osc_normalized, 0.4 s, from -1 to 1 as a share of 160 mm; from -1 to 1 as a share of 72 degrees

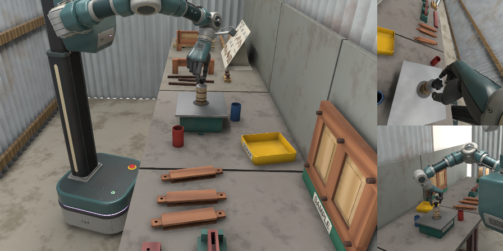R 543 -34 194, 1 0 -100, -17 -99 0, 28, tips 15 17 125, 15 76 126, 6 44 75, -10 40 66, -21 39 60. Base. Camera 827 -1179 634, -24 84 -48, 96 29 1

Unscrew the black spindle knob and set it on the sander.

[0.001, 0.006, -0.003, 0.001, 0.002, -0.004, 0.46, 0.000, 0.022, 0.000, 0.001, -0.019, 0.000, 0.000, 0.000, 0.000, 0.000, 0.000, 0.000, 0.000, 0.000, 0.000, 0.000, 0.000, 0.000]
